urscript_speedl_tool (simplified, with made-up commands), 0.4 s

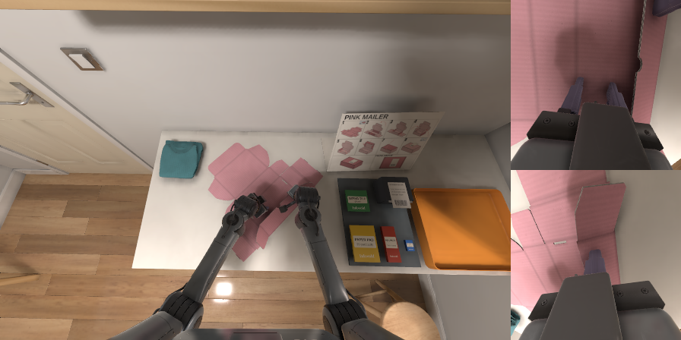R 182 891 217, 1 97 24, 69 17 -71, 0. L 30 912 187, 31 92 24, 61 0 -80, 46. Base. Head 0 69. Camera 931, 0 93 36, 100 0 0

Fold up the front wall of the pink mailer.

right: speedl(in_tool([0.004, 0.006, -0.020, 0.00, 0.00, 0.00]), a=5)
right: rq_move(255)
left: speedl(in_tool([0.000, 0.000, 0.000, 0.00, 0.00, 0.00]), a=5)
left: rq_move(129)
set_base([0.000, 0.000, 0.000])
set_head([0.00, 0.00])
